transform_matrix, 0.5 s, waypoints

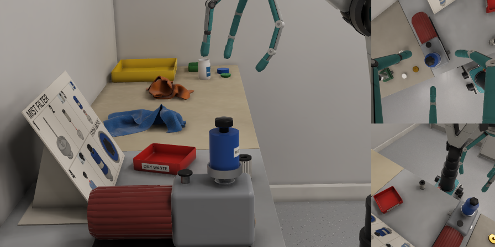R 431 238 380, 30 8 -95, -82 -50 -29, 108, tips 0 -59 200, 53 30 200, -53 30 200. Camera 508 1305 577, 1 -96 -30, -100 0 -3
matrix: 0.498 -0.815 0.296 0.431 -0.863 -0.499 0.077 0.238 0.085 -0.294 -0.952 0.380; gripper: 0.108; thumb: 0.000 -0.059 0.200; index: 0.053 0.030 0.200; middle: -0.053 0.030 0.200

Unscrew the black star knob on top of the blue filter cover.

matrix: 0.146 -0.962 0.232 0.435 -0.989 -0.135 0.061 0.247 -0.028 -0.239 -0.971 0.364; gripper: 0.069; thumb: 0.000 -0.043 0.200; index: 0.034 0.020 0.200; middle: -0.034 0.020 0.200
